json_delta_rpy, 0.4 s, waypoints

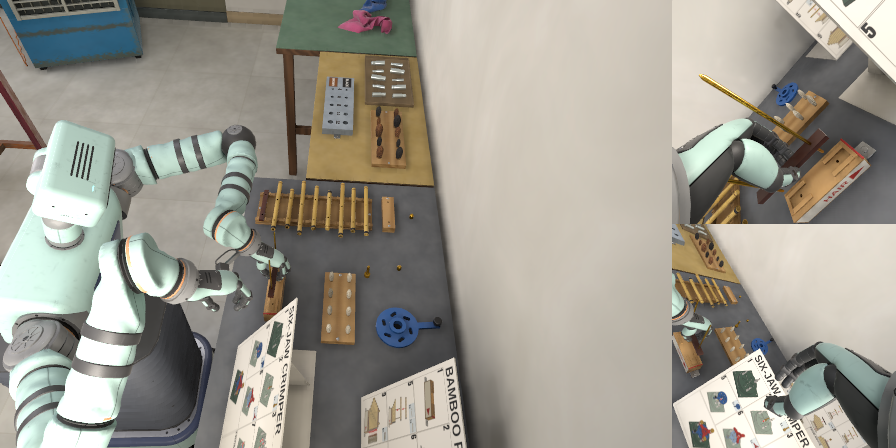R 451 -193 381, 0 0 -100, 97 26 0, 22, tips 13 22 105, 18 56 105, 4 56 105. L 503 26 115, 0 0 -100, -100 7 0, 10, tips 13 -28 104, 18 -50 105, 4 -51 105. Base. Camera 594 -561 1063, 6 62 -78, 100 -3 5

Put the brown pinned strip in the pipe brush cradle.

{"right": {"position": {"x": -2.2, "y": -0.1, "z": 1.0}, "rotation": {"roll": -0.1, "pitch": -0.3, "yaw": 0.0}, "grip": 0.26, "thumb": {"thumb_x": 0.2, "thumb_y": 0.1, "thumb_z": 0.0}, "index": {"index_x": 0.0, "index_y": -0.2, "index_z": 0.3}, "middle": {"middle_x": 0.0, "middle_y": -0.1, "middle_z": 0.0}}, "left": {"position": {"x": -2.6, "y": -1.6, "z": -20.6}, "rotation": {"roll": 2.3, "pitch": -1.3, "yaw": 2.2}, "grip": 0.00, "thumb": {"thumb_x": 1.0, "thumb_y": -7.2, "thumb_z": -1.9}, "index": {"index_x": 0.0, "index_y": 5.9, "index_z": -1.9}, "middle": {"middle_x": 0.1, "middle_y": 3.2, "middle_z": -1.2}}, "base": {"forward": -0.7, "left": -0.1, "turn_left": 0.0}}
